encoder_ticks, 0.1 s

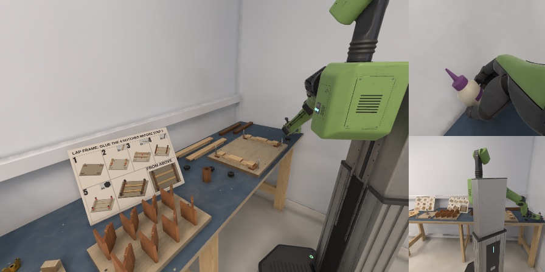R joints -39 56 46 -59 -144, -48 -832 49, 10 -93 -34, -99 -10 0, 36, tips 15 20 124, 24 70 125, 6 71 125, -10 40 60. Torso joints 754. Base. Camera 425 678 567, 15 -92 -37, -99 -16 -3
1601,2687,2567,1378,407,36,15,20,124,24,70,125,6,71,125,-10,40,60,754,0,0,2048

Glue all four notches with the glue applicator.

1599,2688,2568,1377,408,22,16,37,121,23,62,123,5,63,123,-10,41,58,754,0,0,2048
